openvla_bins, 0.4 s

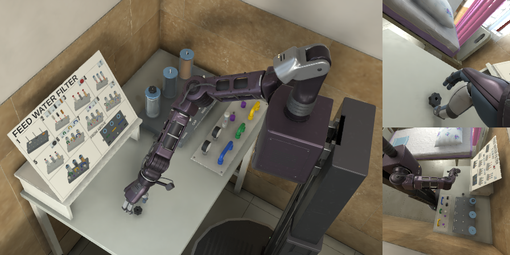R -186 269 1572, -6 59 80, -78 47 -41, 46, tips 12 10 104, 20 69 105, 5 68 106, -9 34 55, -18 32 50. Base. Camera 1475, 7 -60 -80

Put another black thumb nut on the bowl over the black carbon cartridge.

128 132 133 128 128 128 146 128 128 128 128 128 128 128 128 128 128 128 128 128 128 128 128 128 128
